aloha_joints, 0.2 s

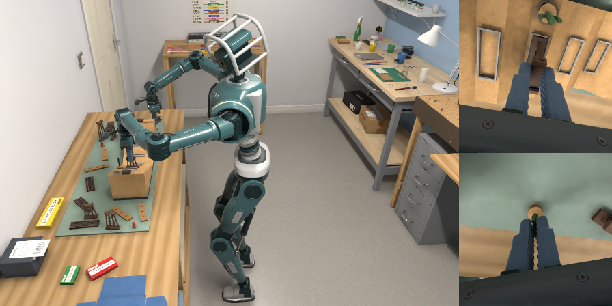R joints 101 48 -122 87 -81 67 6, 507 -311 62, 0 0 -100, 47 -88 0, 6. L joints 88 39 -88 92 -91 91 61, 500 179 140, 0 0 -100, 13 -99 0, 13. Torso joints 455. Base. Camera -8 1533 1047, 4 -84 -54, -100 -5 0
[1.541, 0.674, -1.535, 1.603, -1.594, 1.591, 1.059, 0.12, 1.771, 0.845, -2.133, 1.513, -1.406, 1.175, 0.111, 0.05, 0.455, 0.000, 0.000, 0.000]

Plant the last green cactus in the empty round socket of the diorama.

[1.538, 0.673, -1.536, 1.602, -1.596, 1.589, 1.058, 0.08, 1.769, 0.842, -2.132, 1.509, -1.403, 1.177, 0.109, 0.00, 0.455, 0.000, 0.000, 0.000]
